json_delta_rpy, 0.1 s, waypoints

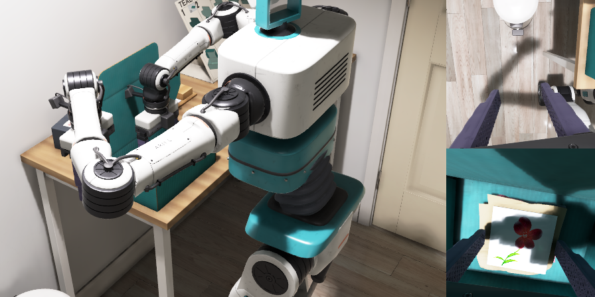R 391 43 53, 0 0 -100, 0 -100 0, 109. L 321 362 198, 0 1 -100, 11 -99 -1, 64. Base. Camera -549 1179 1106, 45 -69 -57, -84 -54 0

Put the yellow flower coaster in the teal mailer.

{"right": {"position": {"x": -0.6, "y": -0.3, "z": 10.3}, "rotation": {"roll": -0.4, "pitch": 0.0, "yaw": 0.0}}, "left": {"position": {"x": -0.7, "y": 0.4, "z": 0.4}, "rotation": {"roll": 0.1, "pitch": 0.1, "yaw": 0.0}}, "base": {"forward": -0.6, "left": 0.0, "turn_left": 0.0}}
